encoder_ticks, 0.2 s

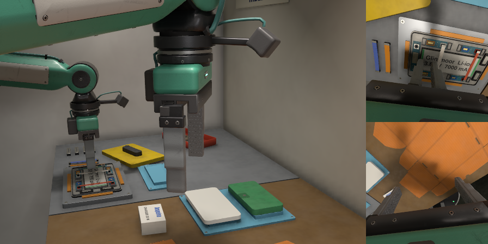R joints 41 10 -63 86 40 -98 60, 531 11 193, 0 0 -100, 0 -100 0, 110. L joints -33 1 23 112 14 -81 7, 206 403 38, 1 0 -100, 47 -88 1, 16. Torso joints 823. Base. Camera 622 -423 353, -21 95 -24, 98 21 -3
2510,2165,1334,3032,2506,938,2735,110,1668,2065,2311,3323,2209,1126,2129,16,823,0,0,2048

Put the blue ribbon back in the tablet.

2509,2165,1333,3032,2505,938,2735,110,1635,2086,2349,3328,2254,1137,2104,16,824,0,0,2048
